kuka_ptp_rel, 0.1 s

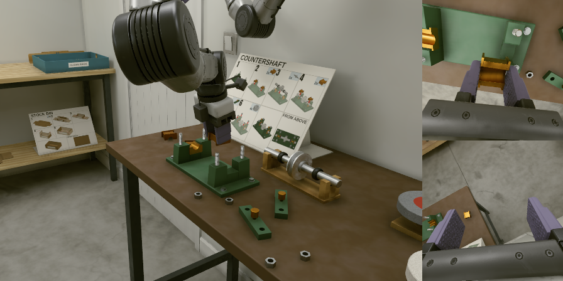R joints 35 1 8 94 48 -108 127, 592 -162 454, 25 72 -64, 94 -34 -1, 94. L joints -40 20 -42 123 -8 -67 133, 51 64 134, 9 -24 -97, -100 2 -9, 36. Torso joints 753. Base. Camera -651 594 437, 76 -55 -34, -58 -81 2

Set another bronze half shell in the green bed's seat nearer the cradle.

R: PTP_REL {A1 0.06, A2 -0.02, A3 -0.01, A4 -0.05, A5 -0.01, A6 0.03, A7 0.00}
L: PTP_REL {A1 0.01, A2 -0.59, A3 -0.06, A4 -2.44, A5 -0.59, A6 2.02, A7 0.33}
L: GRIP(0.0)
